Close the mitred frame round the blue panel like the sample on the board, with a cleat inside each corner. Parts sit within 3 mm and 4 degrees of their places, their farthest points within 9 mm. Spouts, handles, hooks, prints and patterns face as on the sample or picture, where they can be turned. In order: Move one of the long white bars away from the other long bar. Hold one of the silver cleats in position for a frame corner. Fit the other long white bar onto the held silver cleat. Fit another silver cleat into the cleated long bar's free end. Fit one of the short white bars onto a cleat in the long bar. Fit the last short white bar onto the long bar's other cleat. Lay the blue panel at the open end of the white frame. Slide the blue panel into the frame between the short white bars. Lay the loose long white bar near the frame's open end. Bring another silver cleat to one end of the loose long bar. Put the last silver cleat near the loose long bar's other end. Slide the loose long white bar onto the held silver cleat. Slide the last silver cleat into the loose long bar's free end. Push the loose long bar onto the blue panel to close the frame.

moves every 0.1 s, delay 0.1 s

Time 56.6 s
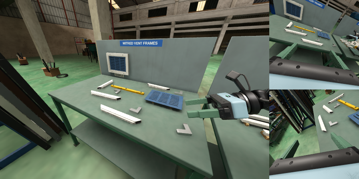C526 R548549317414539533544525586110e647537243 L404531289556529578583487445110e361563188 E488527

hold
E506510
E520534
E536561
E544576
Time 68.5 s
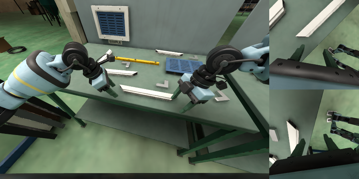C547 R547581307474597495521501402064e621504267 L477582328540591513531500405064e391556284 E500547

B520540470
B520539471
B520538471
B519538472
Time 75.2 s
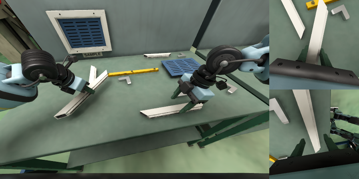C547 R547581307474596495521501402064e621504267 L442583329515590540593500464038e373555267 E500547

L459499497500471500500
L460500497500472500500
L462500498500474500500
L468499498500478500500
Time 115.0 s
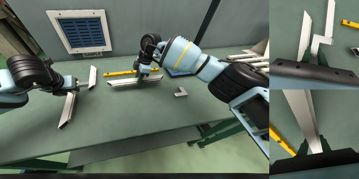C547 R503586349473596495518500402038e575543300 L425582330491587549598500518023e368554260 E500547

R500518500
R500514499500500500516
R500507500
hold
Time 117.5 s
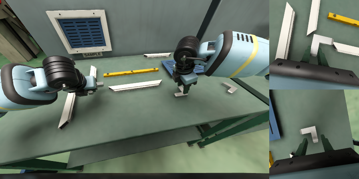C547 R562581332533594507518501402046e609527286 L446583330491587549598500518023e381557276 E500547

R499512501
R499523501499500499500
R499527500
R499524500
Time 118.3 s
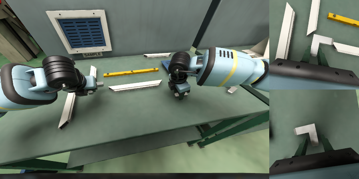C547 R562595332533594506518500402046e608534288 L446583330491587549598500518023e381557276 E500547

hold
R500499500500500500467
hold
hold
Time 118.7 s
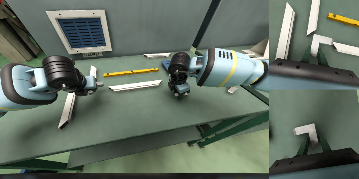C547 R562595332533594506518500402031e608534288 L446583330491587549598500518023e381557276 E500547

R500500500
hold
hold
R500487500 L501509499
R500474501500499501500 L502518499499500501500
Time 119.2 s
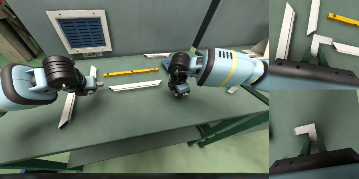C547 R562595332534594506518500402023e608534288 L446583330491587549598500518023e381557276 E500547

R500469503500493501500 L502520499
R501472506500486500500e503484497 L501517500
R502482509501479499500e505488495 L500514499
R502493511501473499500e508495494 L499511499
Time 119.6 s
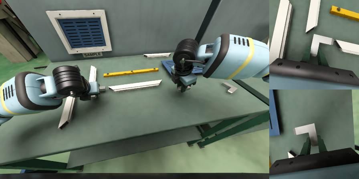C547 R562583334531594511533500405023e609529286 L446592330490587548598501518023e382561275 E500547

R502499513500471500500e510500493 L500506500
R502500513500471500500e510501493
R502500513501471500500e511501492
R501499513501471500500
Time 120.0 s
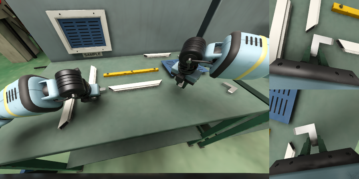C547 R563582340524594524570501428023e613528284 L446594330490587548598501518023e381562274 E500547

R502499513500471500500
R502500512500471500500
R502500513501471500500 L500500500
R502500513501471500500
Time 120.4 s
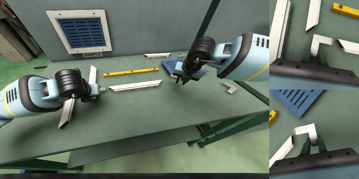C547 R564582345511594533594501465023e618529280 L446594330491587548598501518023e381562274 E500547

R502499512500471500500
R501500511500473500500e506502495
R501505510501477500500e505503496
R501511508501482500500e503506498 Le499498500
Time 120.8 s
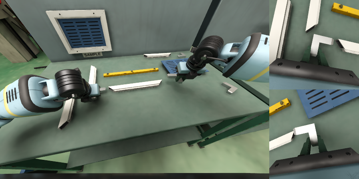C547 R564582351497594535600501505023e621530277 L446594330490587548598501518023e381562274 E500547

R501517504500490500500e502509499
R500521501500496500500e501510500 L500499500
R500522500e500508501
R500515500
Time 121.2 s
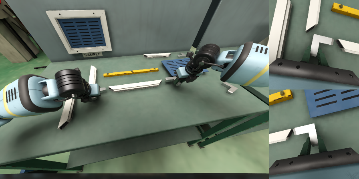C547 R564590352492594534598501519023e622534277 L446594330490587548598501518023e381561274 E500547

R500507500
hold
hold
R495502499 L505502501501499499500
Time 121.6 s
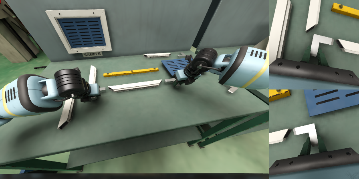C547 R565593352493593535598501519023e622535277 L446593330490587548598501518023e381561274 E500547

R491504498 L509504502
R490504498 L510503502
R491501499 L509501502
R491499498500499500500 L509499502
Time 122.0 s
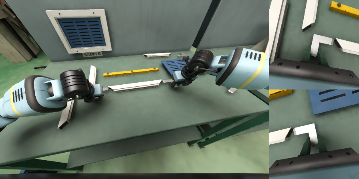C547 R561594352492594535598501519023e620536278 L450595330491587549598500519023e383563276 E500547

R490499498 L510499502501501500500
R487499498500499501500 L513499503
R484500497 L515500503500501499500
R483500497500498500500 L516500503500502499500
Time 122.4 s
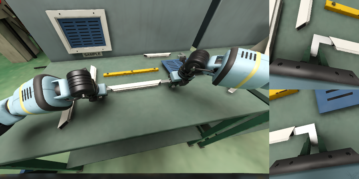C547 R556594351492594534598502520023e618536280 L455595332491587549598500518023e387564279 E500547

R483500497500497500500 L516499503
R483500497 L516499503500502500500
R484500497500497501500 L516499503500503500500
R483499497 L517500502
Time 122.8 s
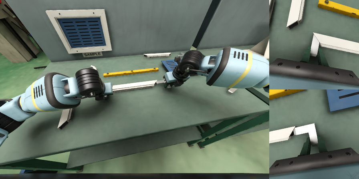C547 R550594350492593535598501521023e615536283 L461594333491587549599501517023e393564283 E500547

R480500496 L519500502501504498500
R481500497 L519499502
R482500496e491497506 L518499502
R484499496 L517499502
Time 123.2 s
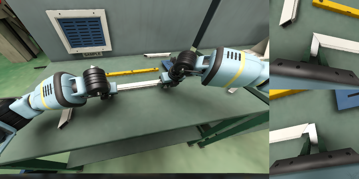C547 R544594349492593535598501521023e612536285 L466595334492586550599500516023e398565286 E500547

R486499496 L515498501
R489499497 L511498499
hold
hold
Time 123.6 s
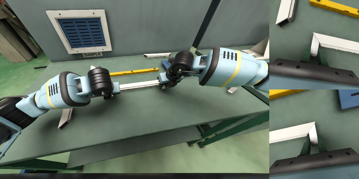C547 R543594349493594535598500521023e610535286 L468595334491587549599501517023e401565287 E500547

R488499507 L508499509
R488499516 L505499519500503498500
R488499521500498502500 L502499524
R488500522 L501499524501502498500
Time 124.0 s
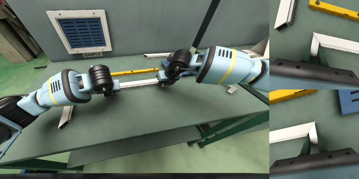C547 R542594354493594534598500521023e608536288 L468595339490587549599501517023e401565288 E500547

R489500523500498502500 L500499524
R491500523500499502500 L499499524501502498500
R492500523 L498499525501501498500
R494500524500500501500 L498499525
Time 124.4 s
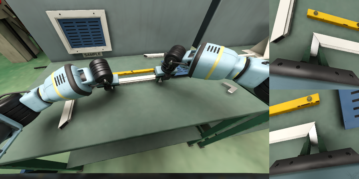C547 R539594364492594534598501520023e601537292 L465595350491587549598501517023e402563289 E500547

R495500524 L496499525501500499500
R496500522500500501500 L495499523
R497500517 L496500518
R499500512 L497500512500500500500e502494503
